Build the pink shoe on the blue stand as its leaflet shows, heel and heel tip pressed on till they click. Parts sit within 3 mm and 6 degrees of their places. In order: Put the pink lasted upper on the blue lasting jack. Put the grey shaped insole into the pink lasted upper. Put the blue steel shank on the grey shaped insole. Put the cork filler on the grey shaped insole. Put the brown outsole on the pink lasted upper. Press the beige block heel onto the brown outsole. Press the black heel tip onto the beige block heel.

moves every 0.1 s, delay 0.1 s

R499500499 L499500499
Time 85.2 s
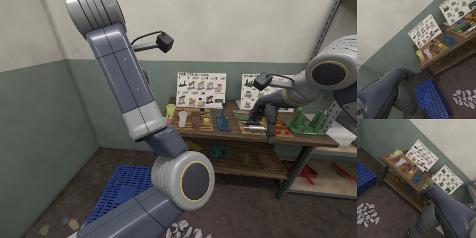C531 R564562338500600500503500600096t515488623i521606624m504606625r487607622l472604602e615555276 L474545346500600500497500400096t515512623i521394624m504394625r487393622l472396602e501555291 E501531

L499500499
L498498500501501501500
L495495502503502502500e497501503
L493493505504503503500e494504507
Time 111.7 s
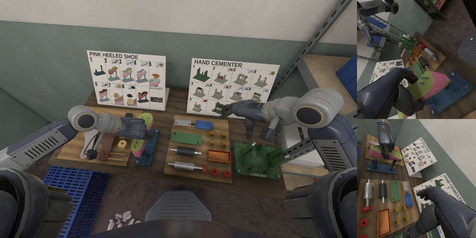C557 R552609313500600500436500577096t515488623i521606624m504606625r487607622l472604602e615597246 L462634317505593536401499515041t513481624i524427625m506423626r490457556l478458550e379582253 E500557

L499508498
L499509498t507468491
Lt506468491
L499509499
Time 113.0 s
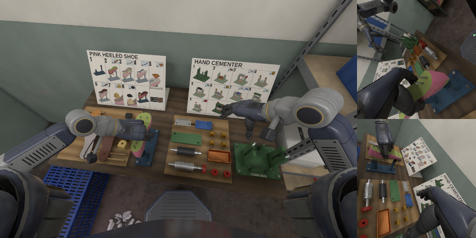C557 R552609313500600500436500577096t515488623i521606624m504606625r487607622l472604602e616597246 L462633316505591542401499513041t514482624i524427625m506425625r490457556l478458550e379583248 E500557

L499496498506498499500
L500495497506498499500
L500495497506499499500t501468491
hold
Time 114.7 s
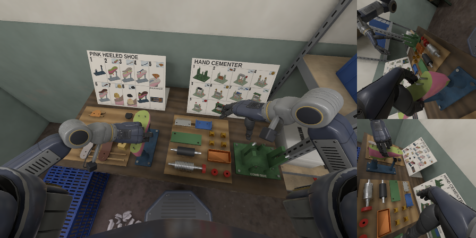C557 R552609314500600500436500577096t515488623i521606624m504606625r487607622l472604602e615597246 L461631316506585553401500510041t512482624i524427625m506424625r490457556l478458550e379585239 E500557

L501499500
L502498500498500499500
L502498500
hold
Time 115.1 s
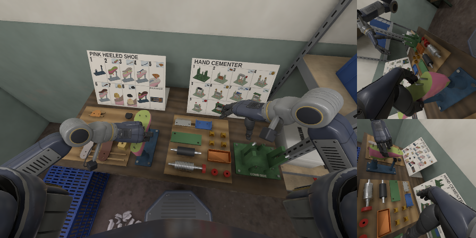C557 R552609314500600500436500577096t515488623i521606624m504606625r487607622l472604602e615597246 L462631316506585552401501510041t511482624i524427625m506424625r490457556l478458550e379585240 E500557

L500500499
L500501498e500498502
L500502498
L500503499
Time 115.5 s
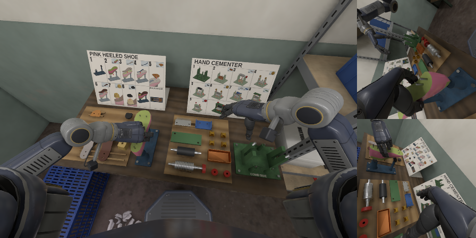C557 R552609314500600500436500577096t515488623i521606624m504606625r487607622l472604602e615597246 L462632316506586551401501510041t511482624i524427625m506424625r490457556l478458550e379585241 E500557

L500504499
L500504499
L500503499
hold
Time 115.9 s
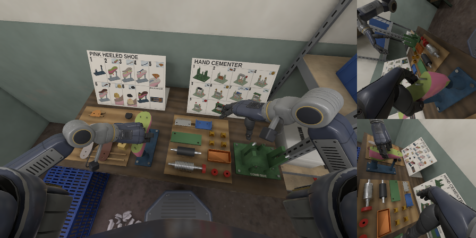C557 R552609314500600500436500577096t515488623i521606624m504606625r487607622l472604602e615597246 L462634316507586551401502510041t511482624i524427625m506424625r490457556l478458550e380585240 E500557

hold
hold
L499502498
L498505497500499500500
L498507497
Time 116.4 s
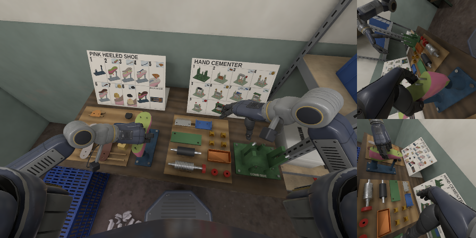C557 R552609314500600500436500577096t515488623i521606624m504606625r487607622l472604602e615597246 L462635316507586551401502510041t511482624i524427625m506424626r490457556l478458550e380586240 E500557

L499506498
L500505498
L499504498
hold
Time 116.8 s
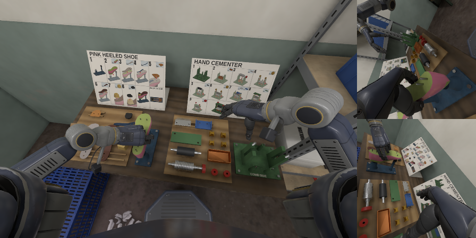C557 R552609314500600500436500577096t515488623i521606624m504606625r487607622l472604602e615597246 L462638316506586551400502509041t511482624i524427625m506424625r490457556l478458550e380587239 E500557

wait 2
Lt501484497i500508498m500509498
Lt501500500i500500501m500501500
L499498498t500501500i500499500m500499500
L500496498t500503500i500498500m500498500
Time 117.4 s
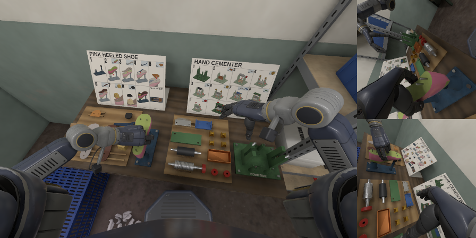C557 R552609313500600500436500577096t515488623i521606624m504606625r487607622l472604602e615597246 L462638316506586551400502509043t512482624i524426626m506423626r490457556l478458550e380587239 E500557

L500488498t499503500i500497500m500497500
L500480499t501507500i500492500m500493500r500501502l500501501
L497469500t502509500i500490500m500490500r500504504l501502505
L489463501t503507500m500494499r500501505l500501504
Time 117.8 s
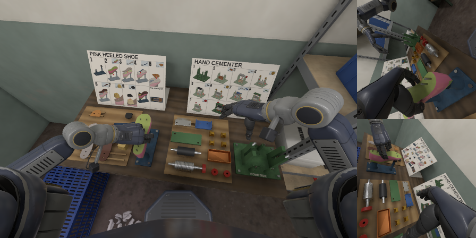C557 R552609314500600500436500577096t515488623i521606624m504606625r487607622l472604602e615597246 L462633316506586551400502509052t511487624i524422626m506419626r490457556l478458551e380585239 E500557

L470474503499501501500t502503500m500498499r500501503l501502504
L452491505498501501500r500499504l501501504
L443507506498501500500l501501504
L442517507r500499503e506506481
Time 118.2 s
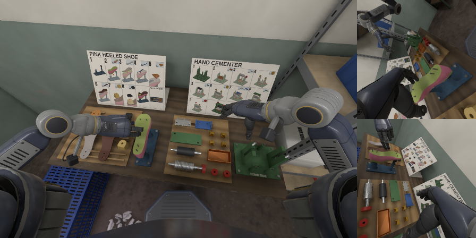C557 R552609314500600500436500577096t515488623i521606624m504606625r487607622l472604602e615597246 L449623317506587550401501510064t514493624i524414626m506413625r490459561l479461556e377579234 E500557

L442521507499500500500r500500502e505506489
L442522507498501501500l500500501e502504497
L443522507498501501500r500501501e500503504
L444522507t501499500r500501501e499502509
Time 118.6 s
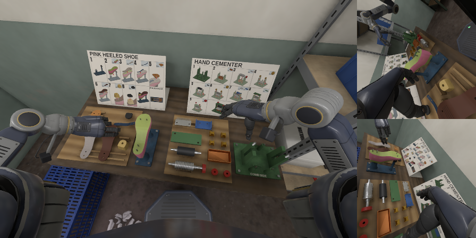C557 R552609314500600500436500577096t515488623i521606624m504606625r487607622l472604602e616597246 L423631321507588548401502511065t514493624i524414626m506413625r490459565l479461559e380582228 E500557

L444521506499500501500
L446521506498501501500
L455521505e498502519
L467520504e499502516
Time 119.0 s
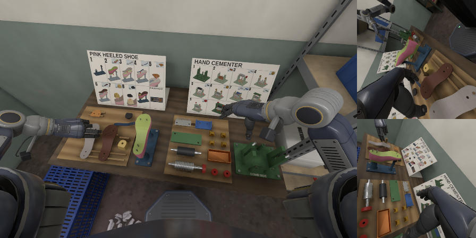C557 R552609314500600500436500577096t515488623i521606624m504606625r487607622l472604602e616597246 L399641324508589546401502513064t515493624i524414626m506413625r490460566l479461559e380584234 E500557

L481516501
L493512500
L498507499
L500503499
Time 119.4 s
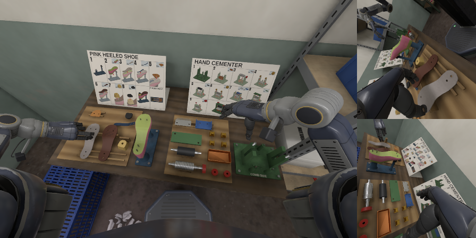C557 R552609314500600500436500577096t515488623i521606624m504606625r487607622l472604602e616597246 L389648325508589545401502513064t515493624i524414626m506413625r490460566l479461559e380585238 E500557

hold
hold
hold
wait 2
L501504499
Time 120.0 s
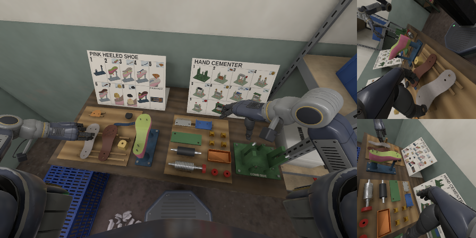C557 R552609314500600500436500577096t515488623i521606624m504606625r487607622l472604602e616597246 L389650325507589545401501513064t515493624i524414626m506413625r490460566l479461559e380586239 E500557

L501510499
L502515499
L502517499
L501517499e502504505
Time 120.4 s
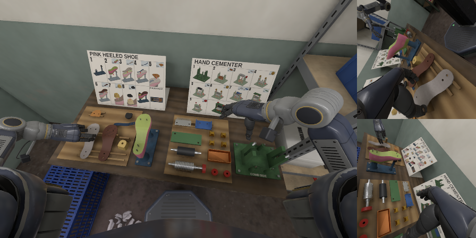C557 R552609314500600500436500577096t515488623i521606624m504606625r487607622l472604602e616597246 L389653325507589545401501513064t515493624i524414626m506413625r490460566l479461559e381588239 E500557

L500515499e501503505
L500510499
L501505500
L500502499
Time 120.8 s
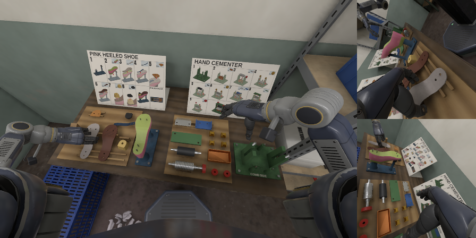C557 R552609314500600500436500577096t515488623i521606624m504606625r487607622l472604602e616597246 L389661325507589545401501513064t515493624i524414626m506413625r490460566l479461559e382590241 E500557

L500501499
hold
hold
Lt500495500i500503499m500504500
Lt500487500i500510499m500512500
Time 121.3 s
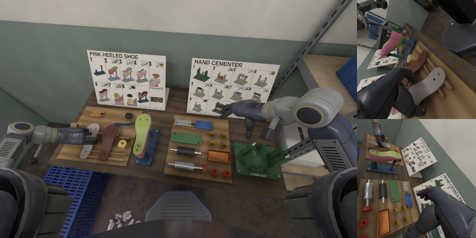C557 R552609314500600500436500577096t515488623i521606624m504606625r487607622l472604602e616597246 L389662325507589545401501513064t515493624i524414626m506413625r490460566l479461559e382590241 E500557

Li500512500m500512500
Lt500499500i500501500m501500500
Lt500494499i499500500m500501499r500500499l500500499
Lt501487498i499503499m500505498r500500497l501500497
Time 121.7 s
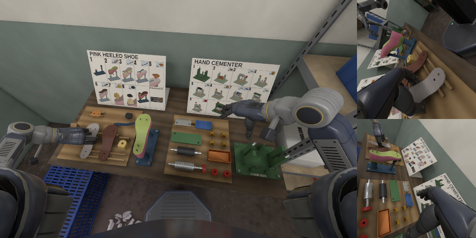C557 R552609314500600500436500577096t515488623i521606624m504606625r487607622l472604602e616597246 L389662325507589545401501513049t515486625i524423625m506421626r490460566l479461559e382590241 E500557

Lt501484497i499507499m499508498
Lt501486498r500500497l501499497
Lt500484497i500509499m500511498r500500497l501500497
Lt500484498l500500498
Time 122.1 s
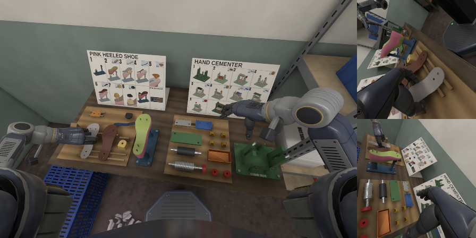C557 R552609314500600500436500577096t515488623i521606624m504606625r487607622l472604602e616597246 L389662325507589545401501513047t516483624i523422625m506420625r490460563l479461556e382590241 E500557

Lr500500497l500500498
L501498499l500500498
L501491499r500499497l500499498
L502482499
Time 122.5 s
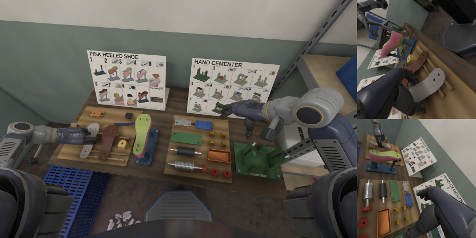C557 R552609314500600500436500577096t515488623i521606624m504606625r487607622l472604602e616597246 L389661325507589545401501513046t515484624i524424625m506421625r490460559l479461553e382590241 E500557

L510472498
L520467498t501482497r499499499l500499499e495487487
L535467497e496487485
L548470496e498491485
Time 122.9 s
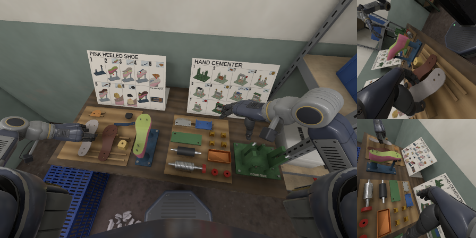C557 R552609314500600500436500577096t515488623i521606624m504606625r487607622l472604602e616597246 L394651325507589545401501513046t515484624i524424625m507421625r490459557l479460552e381586237 E500557

L554473495500500500500r500499499l500499499e499494489
L555474495e498494494
L556474495e497493499
L556474495500500499500e496492505
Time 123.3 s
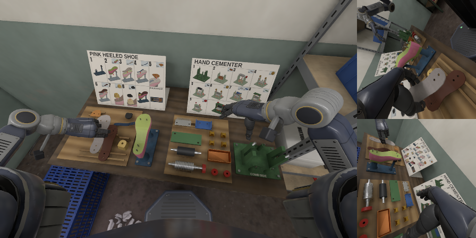C557 R552609314500600500436500577096t515488623i521606624m504606625r487607622l472604602e616597246 L413640324506589545401500512046t515484624i524424625m507421625r490458556l478458551e379583232 E500557

L556474495e495491511
L555475495e495490518
L555476495e495490525
L552478495e495490530
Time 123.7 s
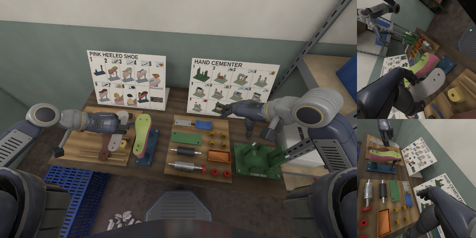C557 R552609314500600500436500577096t515488623i521606624m504606625r487607622l472604602e615597246 L441627322506589545401501512046t515484624i524424625m507421625r490458556l478458551e377578237 E500557

L545485495e498493531
L535494496e501498527
L520503497e502502515
L507508498e502504505
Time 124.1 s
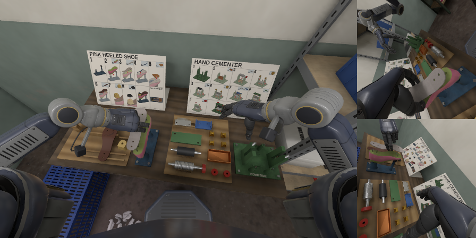C557 R552609314500600500436500577096t515488623i521606624m504606625r487607622l472604602e615597246 L460621320506589545401501512046t515484624i524424625m507421625r490458556l478458551e376575250 E500557

L500507499
L499504499
hold
hold
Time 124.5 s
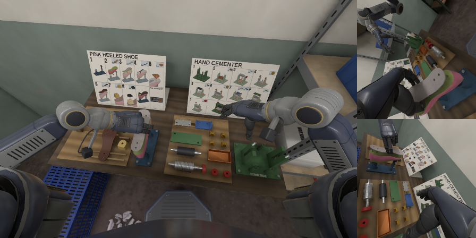C557 R552609314500600500436500577096t515488623i521606624m504606625r487607622l472604602e615597246 L462623320507589545401501512046t515484624i524424625m507421625r490458556l478458551e377576251 E500557

hold
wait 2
L499500498500499501500
L499501498501498502500
L499503498
